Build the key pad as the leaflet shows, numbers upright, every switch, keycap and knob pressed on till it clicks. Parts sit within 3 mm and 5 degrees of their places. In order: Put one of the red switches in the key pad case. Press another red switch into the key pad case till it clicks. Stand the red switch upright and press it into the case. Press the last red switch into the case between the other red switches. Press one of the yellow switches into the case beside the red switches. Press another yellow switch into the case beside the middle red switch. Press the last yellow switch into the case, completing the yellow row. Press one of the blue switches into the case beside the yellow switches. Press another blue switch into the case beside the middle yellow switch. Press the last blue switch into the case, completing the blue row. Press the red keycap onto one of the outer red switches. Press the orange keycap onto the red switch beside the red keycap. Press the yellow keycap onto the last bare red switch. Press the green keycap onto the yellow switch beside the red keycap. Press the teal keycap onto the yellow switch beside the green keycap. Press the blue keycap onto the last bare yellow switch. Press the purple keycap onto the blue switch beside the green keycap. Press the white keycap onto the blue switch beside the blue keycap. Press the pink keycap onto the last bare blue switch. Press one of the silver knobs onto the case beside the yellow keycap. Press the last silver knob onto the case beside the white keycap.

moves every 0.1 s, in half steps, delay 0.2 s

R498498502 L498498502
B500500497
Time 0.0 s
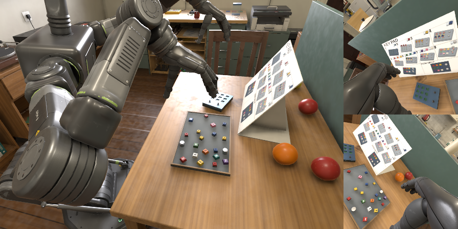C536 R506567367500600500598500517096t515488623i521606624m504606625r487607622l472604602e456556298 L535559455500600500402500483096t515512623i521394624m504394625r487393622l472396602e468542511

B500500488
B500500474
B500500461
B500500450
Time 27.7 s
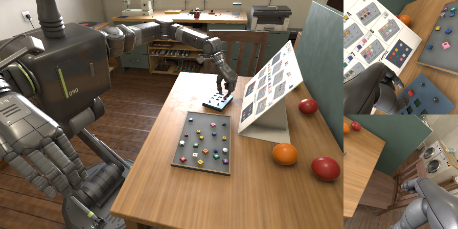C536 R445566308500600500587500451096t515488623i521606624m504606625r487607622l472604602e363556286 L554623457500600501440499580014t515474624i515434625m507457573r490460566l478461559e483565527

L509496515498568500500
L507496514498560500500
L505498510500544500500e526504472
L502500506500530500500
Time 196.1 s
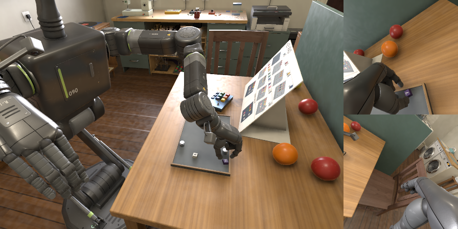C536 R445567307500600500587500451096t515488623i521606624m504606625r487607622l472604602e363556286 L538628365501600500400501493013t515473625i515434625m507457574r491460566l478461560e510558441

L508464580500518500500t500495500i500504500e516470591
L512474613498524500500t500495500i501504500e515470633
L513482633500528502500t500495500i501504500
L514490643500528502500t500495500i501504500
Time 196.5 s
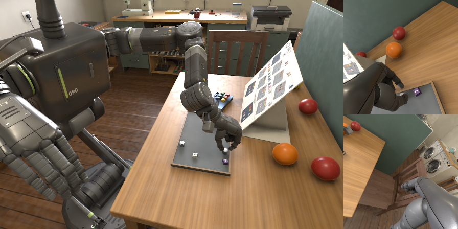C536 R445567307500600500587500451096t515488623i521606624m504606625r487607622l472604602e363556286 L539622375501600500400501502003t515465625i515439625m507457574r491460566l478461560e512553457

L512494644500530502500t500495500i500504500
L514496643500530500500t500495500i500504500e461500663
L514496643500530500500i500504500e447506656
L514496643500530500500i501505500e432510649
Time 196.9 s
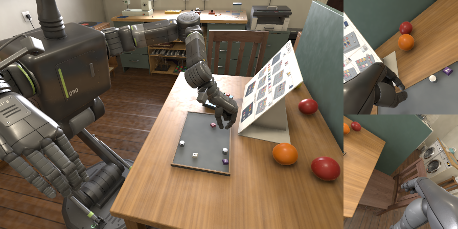C536 R445567308500600500587500451096t515488623i521606624m504606625r487607622l472604602e363556286 L541620402500600500402500521000t515459625i516444625m507457574r491460566l478461560e509552488

L512498645500530500500t500498499i501503500e420520640
L514500645500530500500t500493498i501506498m500500499r499499499l500500499
L512502644500528500500t500494498m500500497r500500498l501500497
L514504635500528500500r500500497
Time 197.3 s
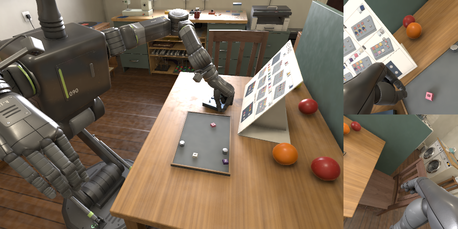C536 R446566308500600500587500451096t515488623i521606624m504606625r487607622l472604602e363556286 L544620429500600500408501540000t515458625i517446626m507457574r491460566l478461560e494555516

L513506623500526500500m500500497r500500497
L509512594502520500500m500500497l500499498
L504518562502514500500r500499498
L502518530i501504499
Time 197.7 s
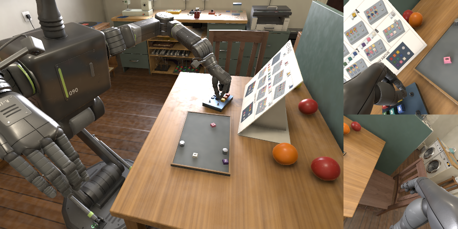C536 R445566308500600500587500451096t515488623i521606624m504606625r487607622l472604602e363556286 L547621454500600499416501555000t515457625i516446626m507457570r490460563l479461557e478561531

Ll500500499
L500502502
Lt500496498
hold
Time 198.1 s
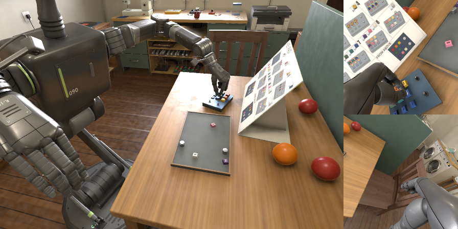C536 R445566308500600500587500451096t515488623i521606624m504606625r487607622l472604602e363556286 L547624460500600500419500559000t515457625i517446626m507457568r490459561l479460555e476561532

hold
L496504500498500498500
L494508502496500494500
L494510502
L498506502
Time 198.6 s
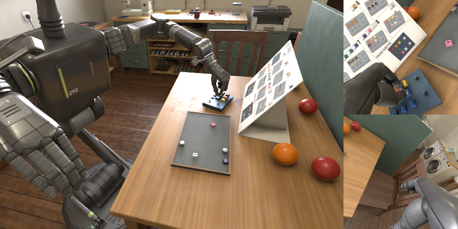C536 R446566308500600500587500451096t515488623i521606624m504606625r487607622l472604602e363556286 L547625460502600499419502559000t515458624i517446626m507457568r490459561l478460555e475562533

L500504500i500503499
L500504500
Li500504499
hold
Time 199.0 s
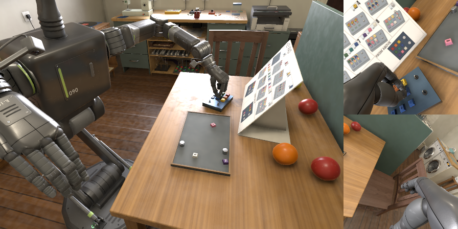C536 R445566308500600500587500451096t515488623i521606624m504606625r487607622l472604602e363556286 L547626460503600498419504559000t515457624i517446626m507457568r490459561l478460555e475562533

hold
L496502502496500494500i501504498
L496502504491498487500t501495499
L494502506487496481500i501505498
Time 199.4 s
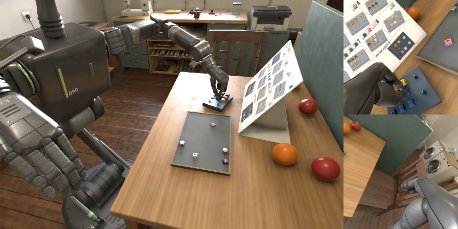C536 R445566308500600500587500451096t515488623i521606624m504606625r487607622l472604602e363556286 L547626460504600497419505558000t515458624i516447626m507457568r490459561l478460555e474562533

L494502504487496481500
L494502502
hold
hold
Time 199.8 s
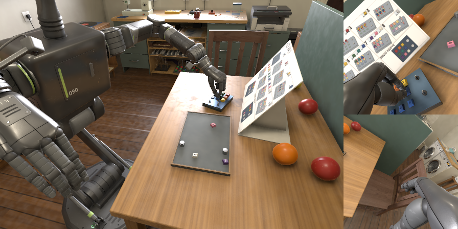C536 R445566308500600500587500451096t515488623i521606624m504606625r487607622l472604602e363556286 L546627461515598490419518556000t515457624i517446626m507457568r490459561l478460555e469563536

L500502500500496500500
L500502500500492500500
L498504500500492500500
L500508502
